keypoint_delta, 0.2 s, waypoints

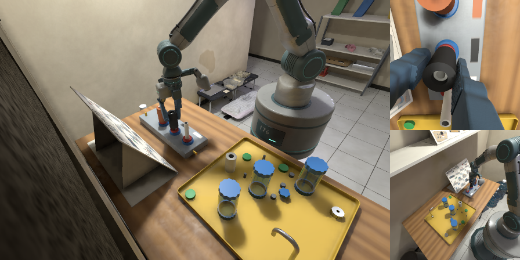R -96 449 644, 0 100 0, 91 0 41, 34. Base. Camera 569, -3 64 77, 100 4 0

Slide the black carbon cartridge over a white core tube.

R500511499532501515470500487 B500501500
